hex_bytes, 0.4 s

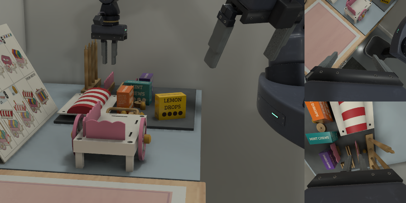R -138 314 1589, -1 100 1, -97 -1 24, 20. L 141 129 719, -25 89 39, 85 0 53, 110. Base. Camera 444, 1 28 96, 100 -2 0

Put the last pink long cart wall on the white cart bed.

60289E9307BA82867CD1E805802801800800800000800800800
